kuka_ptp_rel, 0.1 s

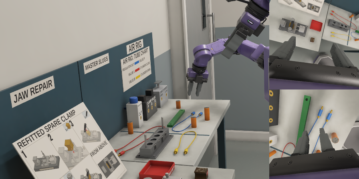R joints 131 76 57 131 44 116 102, 422 -329 133, 20 -27 -94, -98 -5 -19, 30. L joints 148 78 86 93 63 130 -40, 429 417 454, 56 -25 -79, -31 -95 8, 94. Torso joints 723. Base. Camera 741 1657 653, -2 -97 -23, -100 4 -8

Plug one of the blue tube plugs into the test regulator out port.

R: PTP_REL {A1 -2.86, A2 -1.95, A3 -0.44, A4 -3.83, A5 1.23, A6 0.24, A7 4.84}
